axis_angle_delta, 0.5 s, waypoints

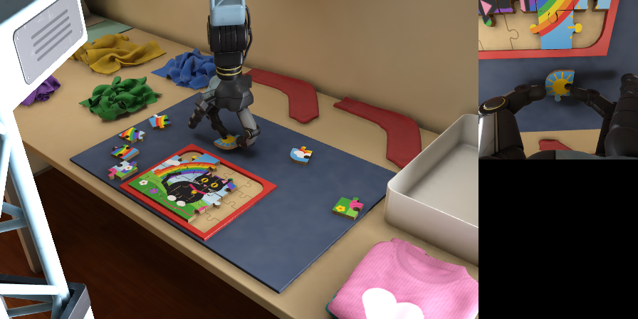R 700 -168 794, 2 2 -100, 59 81 3, 41, tips 0 -33 158, 30 116 164, 0 31 160, -30 117 164. Camera -423 -435 1520, 81 18 -56, 19 -98 -4

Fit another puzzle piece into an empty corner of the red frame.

position: -1.3 1.9 2.1; rotation: 0.00 0.01 -1.00 34.2; gripper: 2.6; thumb: 0.0 0.2 0.0; index: 0.0 -0.3 0.2; middle: 0.0 -0.2 -0.1; ring: 0.0 -0.3 0.3
